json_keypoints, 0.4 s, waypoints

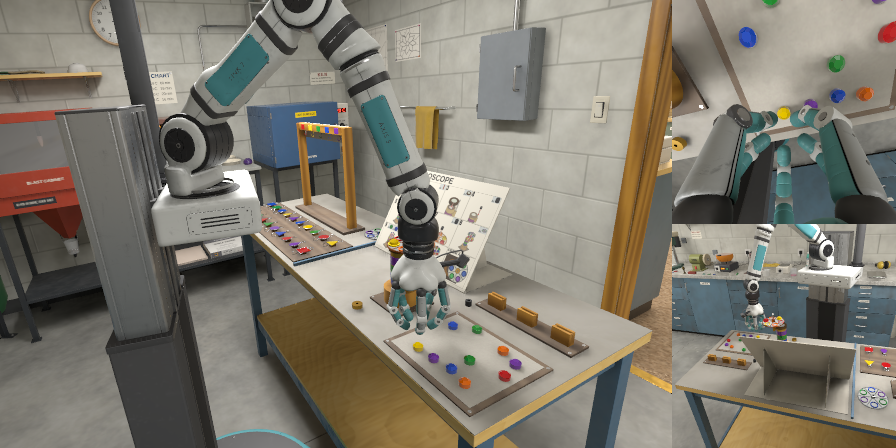R 449 -237 71, 0 0 -100, -82 -57 -1, 36, tips 0 -26 147, 25 -8 147, 15 21 147, -15 21 147, -24 -8 147. Base. Camera 121 -896 535, 23 92 -32, 96 -26 -6
{"arm": {"points": [448.0, -237.4, 190.8, 471.5, -220.9, 71.0, 425.5, -252.9, 70.7], "thumb": [0.0, -26.0, 146.8], "index": [24.6, -8.0, 146.7], "middle": [15.1, 21.1, 146.7], "ring": [-15.3, 21.2, 146.5], "little": [-24.4, -7.9, 146.8]}, "base": [0.0, 0.0, 0.000]}

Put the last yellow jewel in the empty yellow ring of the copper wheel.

{"arm": {"points": [447.6, -236.3, 169.0, 468.3, -221.9, 49.2, 427.6, -249.7, 48.9], "thumb": [0.0, -23.5, 145.8], "index": [22.1, -7.5, 145.7], "middle": [13.1, 18.6, 145.7], "ring": [-13.8, 18.7, 145.5], "little": [-21.4, -7.4, 145.8]}}
